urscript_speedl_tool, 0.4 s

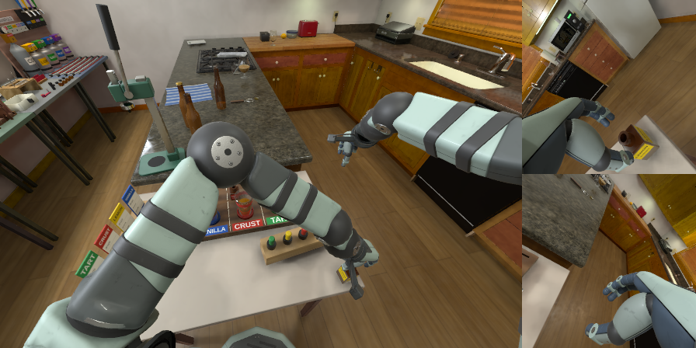R 257 390 457, -1 100 0, 22 0 98, 46, tips 12 10 104, 20 68 106, 6 68 106, -9 34 55. L 255 541 187, 0 100 0, -97 0 -26, 49, tips 12 -8 105, 20 -70 105, 5 -70 105, -8 -34 55. Base. Camera 641, 0 71 70, 100 0 0

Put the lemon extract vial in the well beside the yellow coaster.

speedl(in_tool([0.000, 0.000, 0.000, 0.00, 0.00, 0.00]), a=5) # right
rq_move(110) # right
set_thumb([0.000, 0.000, 0.000]) # right
set_index([0.000, 0.000, 0.000]) # right
set_middle([0.000, 0.000, 0.000]) # right
set_ring([0.000, 0.000, 0.000]) # right
speedl(in_tool([-0.003, 0.002, 0.087, 0.00, 0.00, 0.00]), a=5) # left
rq_move(112) # left
set_thumb([0.000, -0.009, 0.000]) # left
set_index([0.000, 0.008, 0.000]) # left
set_middle([0.000, 0.010, 0.000]) # left
set_ring([0.000, 0.000, 0.000]) # left
set_base([0.000, 0.000, 0.000])
